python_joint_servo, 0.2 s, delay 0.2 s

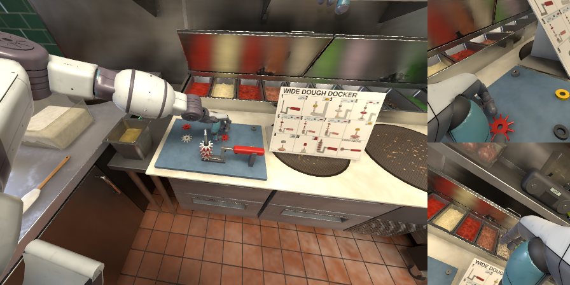R joints 112 35 -53 102 68 -112 54, 683 -125 1460, 0 0 -100, 100 0 0, 119, tips 21 -14 152, 30 130 154, 6 130 155. L joints 113 47 -123 105 59 -24 66, 707 111 940, -8 -28 -96, -94 34 -1, 22, tips 24 -29 134, 25 -87 135, 9 -54 93. Torso joints 526. Base. Head 14 48. Camera 157 19 1500, 65 17 -74, 25 -97 0
right.servo_j([1.954, 0.613, -0.916, 1.779, 1.184, -1.948, 0.946])
right.gripper.move(0.119)
right.move_thumb(0.021, -0.014, 0.152)
right.move_index(0.030, 0.130, 0.154)
right.move_middle(0.006, 0.130, 0.155)
left.servo_j([1.969, 0.813, -2.155, 1.835, 1.021, -0.424, 1.148])
left.gripper.move(0.022)
left.move_thumb(0.024, -0.029, 0.134)
left.move_index(0.025, -0.087, 0.135)
left.move_middle(0.009, -0.054, 0.093)
torso.move(0.526)
base.move(0.000, 0.000, 0.000)
head.move(0.253, 0.833)

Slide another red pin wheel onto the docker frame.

right.servo_j([1.950, 0.614, -0.917, 1.777, 1.183, -1.944, 0.945])
left.servo_j([1.930, 0.800, -2.134, 1.816, 0.971, -0.425, 1.182])
left.move_index(0.025, -0.088, 0.135)
left.move_middle(0.009, -0.054, 0.092)
torso.move(0.527)
head.move(0.252, 0.830)
